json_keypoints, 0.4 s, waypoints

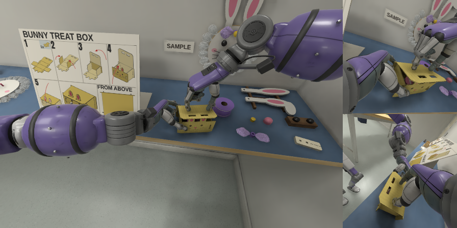R 470 -81 101, -12 -1 -99, -5 100 0, 31, tips 16 15 124, 15 78 126, 6 43 75, -10 40 66. L 476 -32 44, 7 -82 -57, -100 -8 0, 50, tips 15 -1 125, 15 -88 122, 6 -45 63, -10 -43 56. Base. Head 1 49. Camera 179 2 398, 66 1 -75, 2 -100 0
{"right": {"points": [483.5, -80.1, 220.6, 471.0, -106.3, 101.5, 468.3, -55.9, 101.4], "thumb": [15.5, 15.2, 123.9], "index": [14.8, 78.2, 125.5], "middle": [6.4, 43.3, 74.5], "ring": [-9.9, 40.3, 66.0]}, "left": {"points": [467.6, 66.1, 112.9, 440.6, -35.1, 44.5, 510.7, -29.2, 44.4], "thumb": [14.7, -0.8, 124.6], "index": [15.3, -87.7, 122.1], "middle": [6.2, -44.7, 62.7], "ring": [-9.8, -42.7, 55.6]}, "base": [0.0, 0.0, 0.000], "head": [0.020, 0.850]}

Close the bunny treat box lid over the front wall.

{"right": {"points": [471.8, -80.5, 203.7, 463.6, -106.0, 84.0, 460.9, -55.3, 84.2], "thumb": [14.7, 15.1, 124.9], "index": [15.4, 78.1, 125.5], "middle": [6.4, 43.4, 73.8], "ring": [-9.9, 40.3, 66.1]}, "left": {"points": [467.7, 66.2, 113.6, 448.4, -34.3, 45.2, 503.5, -29.6, 45.1], "thumb": [16.1, -12.0, 125.7], "index": [16.0, -74.4, 121.0], "middle": [6.3, -44.8, 62.7]}, "base": [0.0, 0.2, 0.000]}
